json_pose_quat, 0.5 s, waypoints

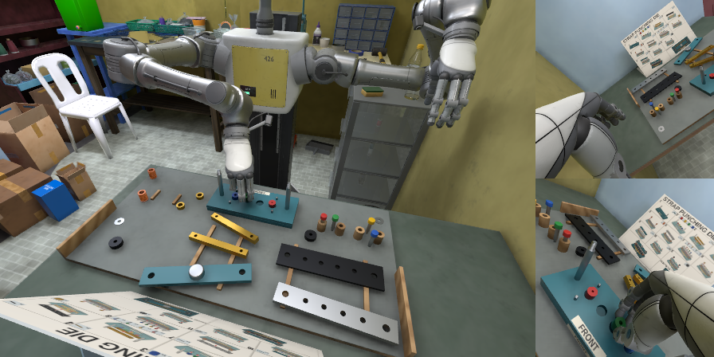R 609 113 56, 1 1 -100, 94 35 2, 10, tips 17 39 134, 27 67 136, 6 63 134, -11 47 60. L 429 521 274, 0 0 -100, -100 0 0, 104, tips 9 10 133, 25 -112 135, 7 -113 135, -11 -113 131. Base. Camera 1085 298 517, -75 -20 -63, -27 96 2
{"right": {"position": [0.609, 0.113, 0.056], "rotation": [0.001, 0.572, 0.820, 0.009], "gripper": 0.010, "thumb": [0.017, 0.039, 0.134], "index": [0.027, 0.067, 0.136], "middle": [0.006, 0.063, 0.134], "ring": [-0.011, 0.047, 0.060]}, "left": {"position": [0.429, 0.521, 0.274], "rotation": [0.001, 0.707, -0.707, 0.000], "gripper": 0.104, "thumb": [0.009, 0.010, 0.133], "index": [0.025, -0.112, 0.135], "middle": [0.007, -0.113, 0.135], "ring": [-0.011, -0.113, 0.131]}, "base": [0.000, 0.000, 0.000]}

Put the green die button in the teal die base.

{"right": {"position": [0.608, 0.112, 0.051], "rotation": [-0.002, 0.572, 0.820, 0.012], "gripper": 0.000, "thumb": [0.017, 0.051, 0.130], "index": [0.024, 0.057, 0.133], "middle": [0.007, 0.059, 0.133], "ring": [-0.011, 0.046, 0.060]}}
